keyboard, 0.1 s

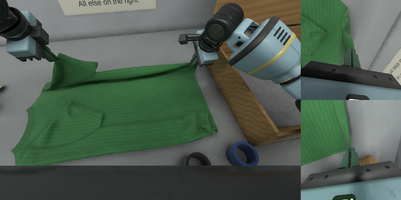R 178 390 435, -6 94 35, -16 -35 92, 5. L -320 298 356, -6 94 34, -15 -34 93, 2. Base. Head 0 57. Camera 473, 0 84 54, 100 0 0

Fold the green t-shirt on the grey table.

R> d5 w5 e1 z2 L> d5 w10 e1 x2 B -7 -1 0.6
